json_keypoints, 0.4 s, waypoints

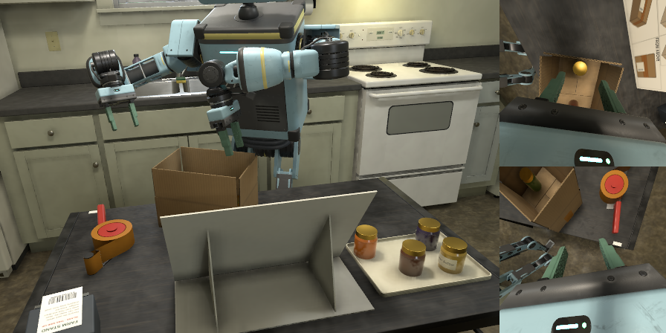R 427 -308 1023, 27 38 -89, 82 -58 1, 60. L 470 76 994, 2 24 -97, 100 -5 0, 64. Base. Camera 1418 447 1362, -87 -30 -39, -31 95 -3
{"right": {"points": [394.2, -353.1, 1128.9, 394.3, -285.1, 1022.3, 459.6, -331.1, 1023.0]}, "left": {"points": [467.6, 47.5, 1110.7, 511.4, 74.2, 994.3, 427.6, 78.6, 994.1]}, "base": [0.0, 0.0, 0.000]}

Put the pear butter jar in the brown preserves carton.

{"right": {"points": [394.2, -352.4, 1129.3, 394.3, -284.5, 1022.6, 459.6, -330.5, 1023.3]}, "left": {"points": [472.2, 149.5, 1107.5, 522.4, 160.9, 991.3, 444.2, 191.3, 990.8]}, "base": [0.0, 0.1, 0.000]}
